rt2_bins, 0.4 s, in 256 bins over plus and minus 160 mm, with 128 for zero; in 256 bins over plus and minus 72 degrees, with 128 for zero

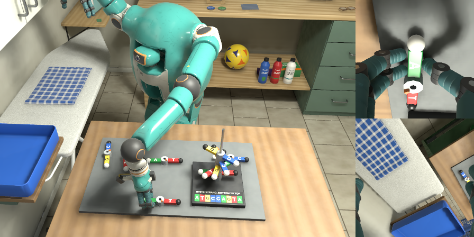R 313 -201 459, 0 0 -100, 0 100 0, 126, tips 0 -75 146, 12 74 147, -12 74 147. L 626 369 31, -8 14 -99, -86 -52 0, 18, tips 0 17 145, 12 -18 146, -12 -16 146. Base. Camera 1139 822 949, -64 -43 -64, -56 83 0

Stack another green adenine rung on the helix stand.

0 128 128 128 128 128 128 0 128 128 128 128 128 128 128 128 128 128 128 128 128 128 128 253 128 128 128 128 130 128 128 127 128 128 128 128
